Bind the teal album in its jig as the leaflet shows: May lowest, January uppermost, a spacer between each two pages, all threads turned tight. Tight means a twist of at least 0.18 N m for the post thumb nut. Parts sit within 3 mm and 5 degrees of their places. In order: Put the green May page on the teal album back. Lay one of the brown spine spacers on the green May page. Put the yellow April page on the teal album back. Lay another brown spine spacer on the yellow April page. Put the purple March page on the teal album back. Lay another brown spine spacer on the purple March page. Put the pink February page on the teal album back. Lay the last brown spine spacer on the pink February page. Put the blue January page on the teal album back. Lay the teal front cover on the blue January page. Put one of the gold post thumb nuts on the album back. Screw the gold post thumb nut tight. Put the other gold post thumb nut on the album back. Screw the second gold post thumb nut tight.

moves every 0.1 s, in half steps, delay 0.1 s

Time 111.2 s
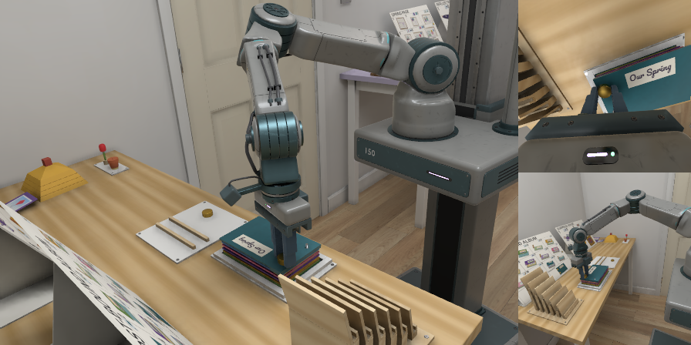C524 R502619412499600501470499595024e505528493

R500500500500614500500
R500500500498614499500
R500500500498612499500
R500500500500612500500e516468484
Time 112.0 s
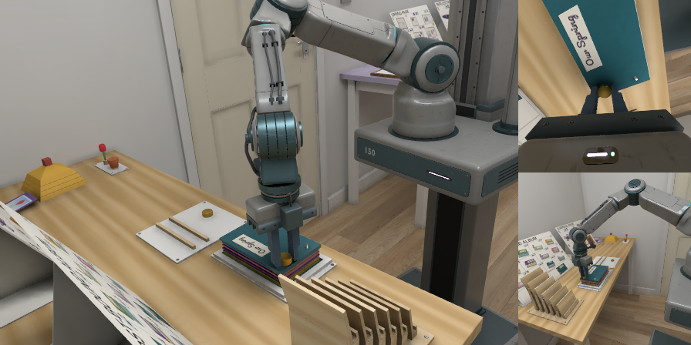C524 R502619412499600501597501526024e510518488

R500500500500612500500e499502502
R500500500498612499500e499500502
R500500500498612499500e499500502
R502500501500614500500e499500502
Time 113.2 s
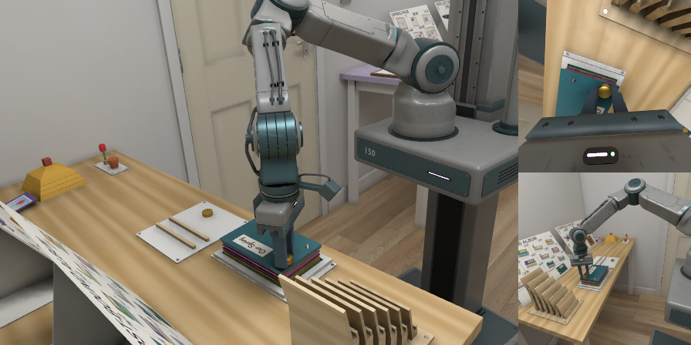C524 R502619412499600501454500411024e510518488

R499500497498590499500
R499500497500546500500
hold
R500500500
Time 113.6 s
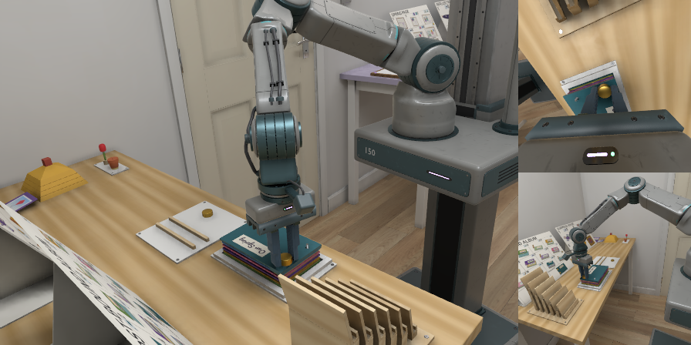C524 R502619412499600501411500454024e511517487

hold
R500500500499500502512
hold
hold
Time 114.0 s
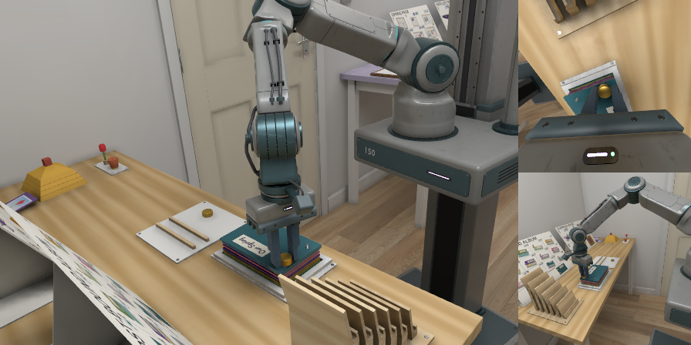C524 R502619412499600501411499454035e511516487

hold
R500500500500476500500
R500500500500432500500
R499500502501400498500
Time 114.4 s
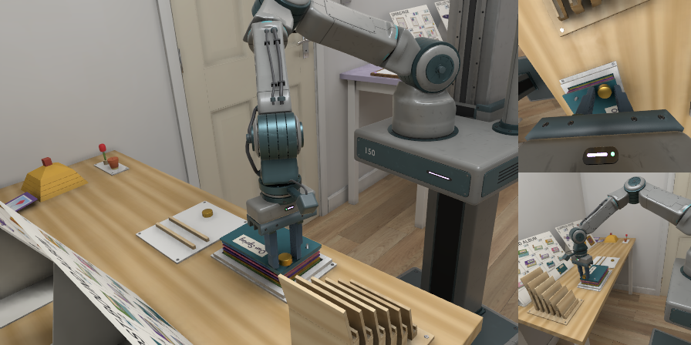C524 R502619412499600501417499444036e511517487

R499500502503388499500
R500500500502388501500
R501500498500388500500
R502500501500388500500
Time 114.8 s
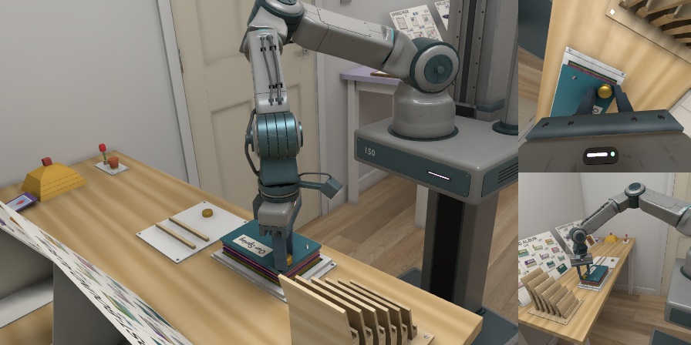C524 R502619412499600501481501402036e507522490

R499500502500386500500
R499500502500386500500
R500500500500388500500
R499500502502388501500
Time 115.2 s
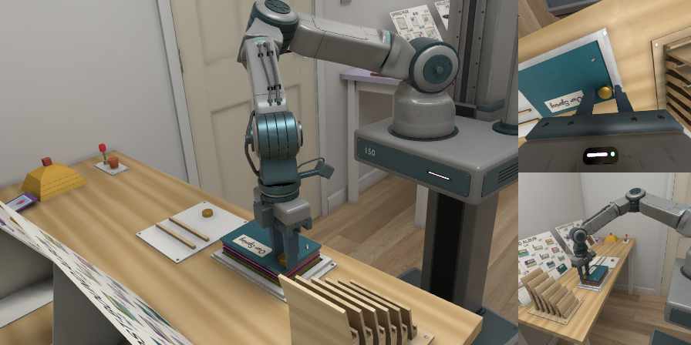C524 R502619412499600500566501425036e504529493

R500500500502388501500
R500500500502386501500
R501500498500386500500e500500500
R500500500500388500500
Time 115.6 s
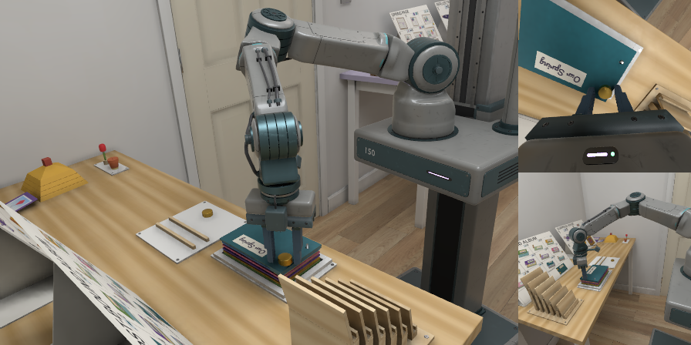C524 R502619412499600501600501496036e503532494

R500498500500388500500
R500500500500388500500e503494499
R500500500500386500500
R502498501502386501500
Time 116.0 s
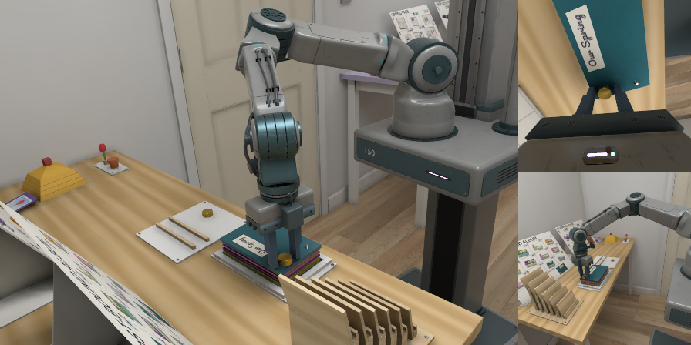C524 R502619412499600501572500569036e504531494

R500500500500388500500e500498500
R498500499500388500500e503490497
R500498500499388502500
R502500501500386500500e499504502
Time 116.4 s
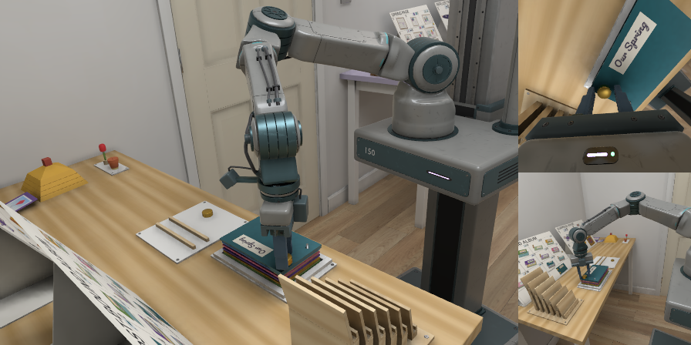C524 R502619412499600501501499600036e503532494

R499500502500386500500e503492499
R500500500500388500500
R500500500500388500500
R500500500500412500500
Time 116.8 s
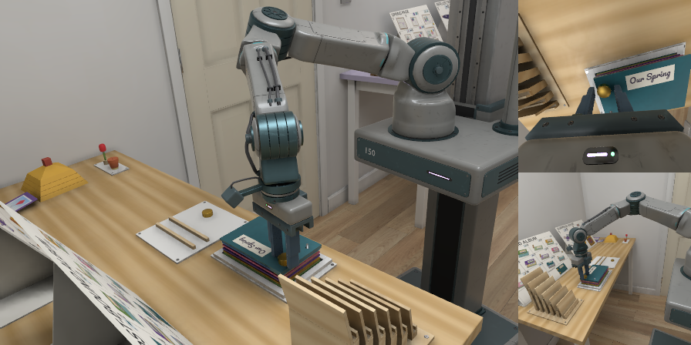C524 R502619412499600501428499570036e503533495

R500500500500454500500
hold
hold
hold
